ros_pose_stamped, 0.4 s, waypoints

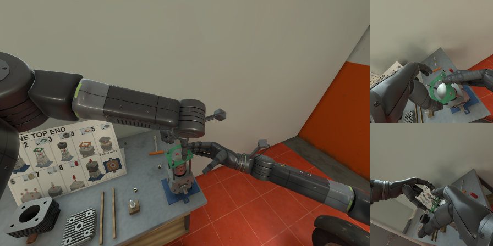R 376 -104 258, -25 97 7, 97 25 0, 96, tips 15 -12 123, 21 106 124, 4 106 125, -13 107 122, -28 104 102. L 426 -45 267, 1 2 -100, -96 -27 -1, 85, tips 15 3 124, 24 -97 125, 7 -97 126, -10 -41 66, -22 -40 59. Base. Camera 78 -16 640, 79 -12 -61, -15 -99 0
right_pose: {position: {x: 0.3760, y: -0.1040, z: 0.2580}, orientation: {x: -0.417, y: -0.539, z: -0.447, w: 0.579}}
right_gripper: {position: 0.0960}
right_thumb: {thumb_x: 0.0150, thumb_y: -0.0121, thumb_z: 0.1231}
right_index: {index_x: 0.0211, index_y: 0.1057, index_z: 0.1242}
right_middle: {middle_x: 0.0040, middle_y: 0.1063, middle_z: 0.1253}
right_ring: {ring_x: -0.0127, ring_y: 0.1069, ring_z: 0.1216}
right_little: {little_x: -0.0281, little_y: 0.1044, little_z: 0.1022}
left_pose: {position: {x: 0.4257, y: -0.0448, z: 0.2670}, orientation: {x: -0.798, y: 0.603, z: 0.004, w: 0.010}}
left_gripper: {position: 0.0854}
left_thumb: {thumb_x: 0.0150, thumb_y: 0.0034, thumb_z: 0.1241}
left_index: {index_x: 0.0236, index_y: -0.0972, index_z: 0.1253}
left_middle: {middle_x: 0.0065, middle_y: -0.0969, middle_z: 0.1256}
left_ring: {ring_x: -0.0099, ring_y: -0.0406, ring_z: 0.0657}
left_little: {little_x: -0.0216, little_y: -0.0395, little_z: 0.0592}
base: {forward: 0.0000, left: 0.0000, turn_left: 0.000}

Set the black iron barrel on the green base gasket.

right_pose: {position: {x: 0.3759, y: -0.1039, z: 0.2580}, orientation: {x: -0.417, y: -0.539, z: -0.447, w: 0.579}}
right_thumb: {thumb_x: 0.0149, thumb_y: -0.0120, thumb_z: 0.1231}
right_ring: {ring_x: -0.0126, ring_y: 0.1067, ring_z: 0.1216}
left_pose: {position: {x: 0.4253, y: -0.0436, z: 0.3114}, orientation: {x: -0.798, y: 0.602, z: 0.004, w: 0.011}}
left_gripper: {position: 0.0858}
left_thumb: {thumb_x: 0.0151, thumb_y: 0.0035, thumb_z: 0.1240}
left_index: {index_x: 0.0236, index_y: -0.0970, index_z: 0.1259}
left_middle: {middle_x: 0.0065, middle_y: -0.0971, middle_z: 0.1256}
left_ring: {ring_x: -0.0099, ring_y: -0.0406, ring_z: 0.0658}
left_little: {little_x: -0.0215, little_y: -0.0395, little_z: 0.0589}
base: {forward: 0.0000, left: -0.0001, turn_left: 0.000}
